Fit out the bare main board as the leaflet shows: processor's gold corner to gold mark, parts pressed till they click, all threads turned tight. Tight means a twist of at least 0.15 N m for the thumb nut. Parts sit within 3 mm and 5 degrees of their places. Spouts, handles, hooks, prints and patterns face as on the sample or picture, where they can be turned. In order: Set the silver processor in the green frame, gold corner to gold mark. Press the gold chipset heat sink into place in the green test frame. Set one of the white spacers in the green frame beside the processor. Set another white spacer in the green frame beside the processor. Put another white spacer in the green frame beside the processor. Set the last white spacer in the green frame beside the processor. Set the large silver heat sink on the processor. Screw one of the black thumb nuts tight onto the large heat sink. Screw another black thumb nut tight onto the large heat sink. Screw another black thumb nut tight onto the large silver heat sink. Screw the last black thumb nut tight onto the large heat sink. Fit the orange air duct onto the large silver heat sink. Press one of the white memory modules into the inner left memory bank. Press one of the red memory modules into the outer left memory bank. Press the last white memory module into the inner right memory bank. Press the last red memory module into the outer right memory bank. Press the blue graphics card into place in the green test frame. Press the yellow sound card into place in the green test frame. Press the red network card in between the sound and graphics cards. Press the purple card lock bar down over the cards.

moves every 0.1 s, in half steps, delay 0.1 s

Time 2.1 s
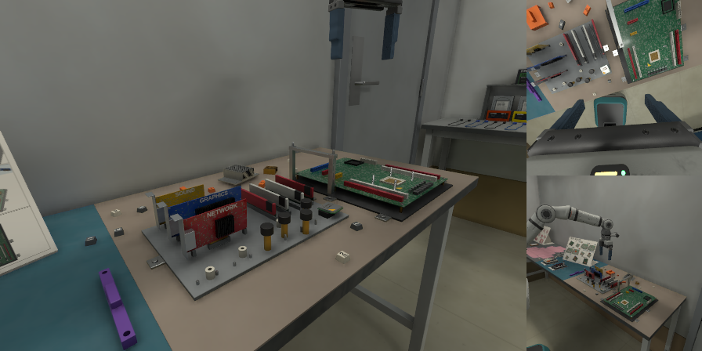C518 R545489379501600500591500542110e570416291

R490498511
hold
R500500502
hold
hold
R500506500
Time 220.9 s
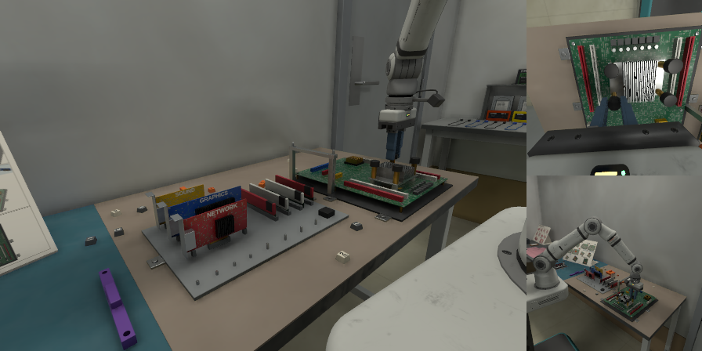C518 R587549426500600501423500436022e575430357

R500500498500572500508
R500500498500528500500
hold
R500500502500492500500
R500500500502450500500
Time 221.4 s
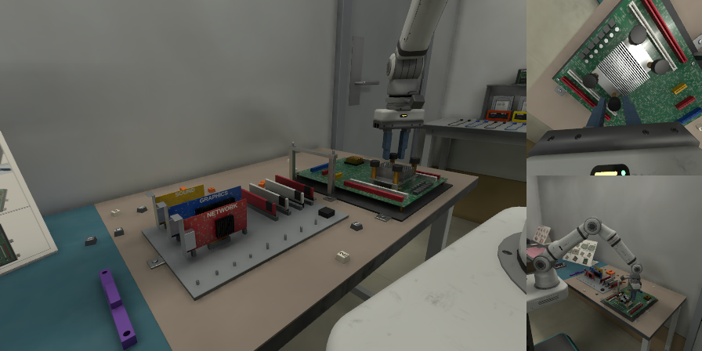C518 R587549426500600501400500497030e575430357

R500500500502404500500
R500498500500384500500
R500500500500380500500
R500500500500380500500
R500498500500380500500
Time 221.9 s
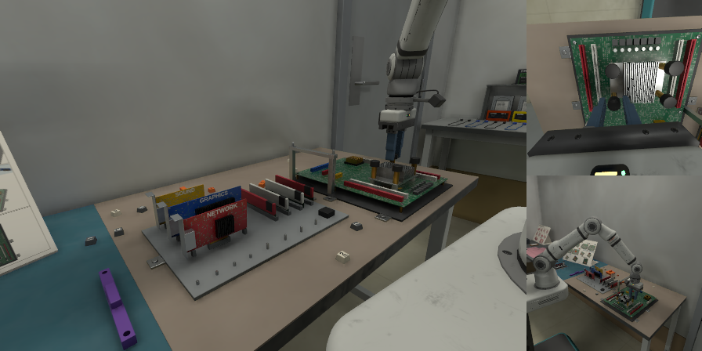C518 R587549426500600501433501425030e575430357

R500498500500378500500
R500500500500378500500
R500500500500380500500
R500500500500380500500
R500500500500380500500
